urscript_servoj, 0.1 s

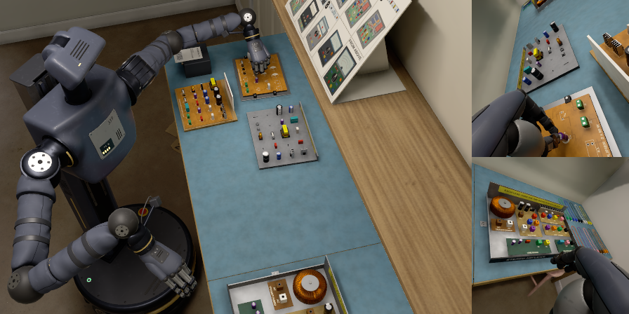R joints 69 57 -47 113 -119 92 -136, 544 -276 225, 0 0 -100, 100 0 0, 96, tips 15 -12 123, 21 106 124, 4 106 125, -13 107 122, -28 104 102. L joints -41 62 62 70 101 -90 -78, 268 679 60, 0 0 -100, -80 60 0, 0, tips 15 -40 123, 17 -51 125, 6 -43 71, -10 -40 63, -21 -39 57. Torso joints 634. Base. Camera 1069 -729 1486, -35 53 -77, 87 50 -6
servoj([1.1957, 1.0009, -0.8141, 1.9796, -2.0792, 1.6042, -2.3734]) # right
rq_move(0) # right
set_thumb([0.015, -0.012, 0.123]) # right
set_index([0.021, 0.106, 0.124]) # right
set_middle([0.004, 0.106, 0.125]) # right
set_ring([-0.013, 0.107, 0.122]) # right
set_little([-0.028, 0.104, 0.102]) # right
servoj([-0.7229, 1.0802, 1.0749, 1.2194, 1.7697, -1.5784, -1.3677]) # left
rq_move(255) # left
set_thumb([0.015, -0.040, 0.123]) # left
set_index([0.017, -0.051, 0.125]) # left
set_middle([0.006, -0.043, 0.071]) # left
set_ring([-0.010, -0.040, 0.063]) # left
set_little([-0.021, -0.039, 0.057]) # left
set_torso([0.634])
set_base([0.000, 0.000, 0.0000])

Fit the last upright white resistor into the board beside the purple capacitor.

servoj([1.1958, 0.9993, -0.8153, 1.9801, -2.0809, 1.6049, -2.3720]) # right
servoj([-0.7272, 1.0855, 1.0952, 1.2234, 1.7680, -1.5948, -1.3565]) # left
rq_move(254) # left
set_thumb([0.016, -0.048, 0.121]) # left
set_index([0.019, -0.043, 0.122]) # left
set_middle([0.006, -0.043, 0.070]) # left
set_ring([-0.010, -0.041, 0.062]) # left
set_little([-0.021, -0.039, 0.056]) # left
set_base([0.000, 0.000, 0.0001])
